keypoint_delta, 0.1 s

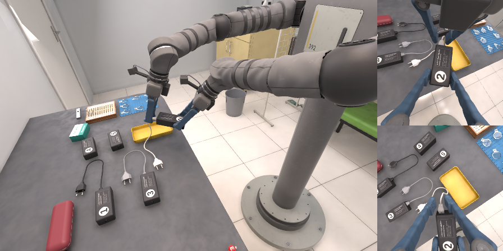R -179 412 603, -35 94 2, 10 2 99, 22. L -62 433 593, -63 77 12, 18 0 98, 49. Camera 562, -4 61 79, 100 7 0

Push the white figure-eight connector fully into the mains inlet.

R500500500502500518498499482 L500500500498499490502499510
